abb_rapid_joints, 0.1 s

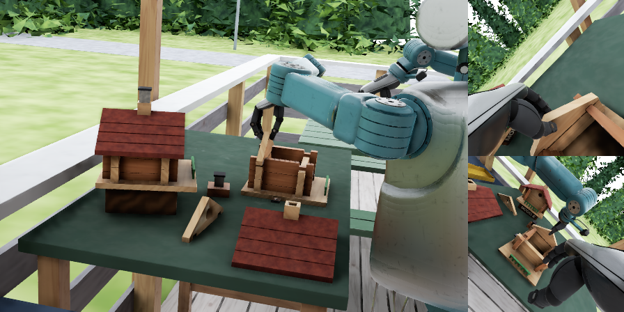R joints 113 61 -82 124 93 -67 22, 450 -170 223, 1 0 -100, 70 71 0, 61, tips 15 9 125, 21 85 126, 4 84 125. L joints 106 -1 -92 58 61 -97 96, 636 41 153, -2 0 -100, -76 -64 2, 13, tips 14 -33 125, 21 -61 125, 4 -61 126. Torso joints 252. Base. Camera -517 1024 497, 77 -58 -27, -58 -81 8
T_ROB_R: MoveAbsJ [113.1,60.7,-82.4,124.3,92.8,-67.2,21.7], vmax, fine, tool0;
T_ROB_R: g_MoveTo 60.6;
T_ROB_R: Set_thumb [15.1,8.9,124.6];
T_ROB_R: Set_index [21.3,84.6,125.6];
T_ROB_R: Set_middle [4.4,84.5,125.1];
T_ROB_L: MoveAbsJ [106.2,-0.5,-92.3,58.3,60.8,-96.8,96.0], vmax, fine, tool0;
T_ROB_L: g_MoveTo 13.2;
T_ROB_L: Set_thumb [14.4,-33.0,125.0];
T_ROB_L: Set_index [20.7,-61.3,125.2];
T_ROB_L: Set_middle [3.9,-61.1,126.0];
Set_torso [252.1];
Set_base [0.0,0.0,0.0];

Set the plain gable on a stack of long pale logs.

T_ROB_R: g_MoveTo 61.1;
T_ROB_R: Set_thumb [15.2,9.1,124.6];
T_ROB_R: Set_index [21.2,84.5,125.8];
T_ROB_R: Set_middle [4.4,84.5,125.0];
T_ROB_L: MoveAbsJ [105.6,-0.5,-92.5,58.5,60.4,-96.5,96.4], vmax, fine, tool0;
T_ROB_L: g_MoveTo 0.3;
T_ROB_L: Set_thumb [14.0,-46.0,121.1];
T_ROB_L: Set_index [20.2,-53.6,122.5];
T_ROB_L: Set_middle [4.2,-55.3,123.8];
Set_base [0.0,-0.1,0.0];
